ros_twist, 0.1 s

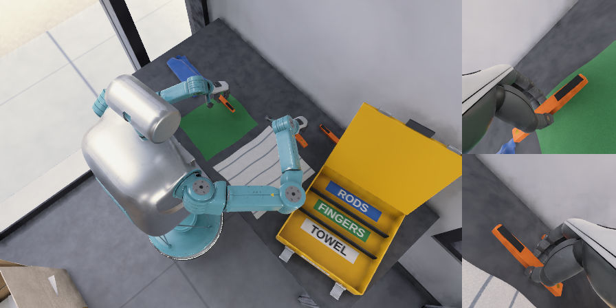R 596 -251 76, 0 -4 -100, 99 -13 0, 17, tips 16 30 124, 20 62 125, 4 61 126. L 502 115 63, 3 0 -100, -100 9 -3, 17, tips 16 -28 124, 21 -60 125, 4 -60 125. Base. Camera -9 -535 1339, 24 30 -92, 71 -70 -4

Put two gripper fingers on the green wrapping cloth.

right_twist: {linear: {x: -0.080, y: 0.063, z: -0.001}, angular: {x: 0.00, y: 0.00, z: 0.00}}
right_gripper: {position: 0.002}
right_thumb: {thumb_x: -0.017, thumb_y: 0.004, thumb_z: 0.005}
right_index: {index_x: 0.000, index_y: 0.000, index_z: 0.000}
right_middle: {middle_x: 0.000, middle_y: 0.000, middle_z: 0.000}
left_twist: {linear: {x: -0.122, y: -0.086, z: -0.043}, angular: {x: 0.00, y: 0.00, z: -0.05}}
left_gripper: {position: 0.002}
left_thumb: {thumb_x: 0.010, thumb_y: 0.002, thumb_z: -0.001}
left_index: {index_x: 0.000, index_y: 0.000, index_z: 0.000}
left_middle: {middle_x: 0.000, middle_y: 0.000, middle_z: 0.000}
cmd_vel: {linear: {x: 0.000, y: 0.000}, angular: {z: 0.00}}
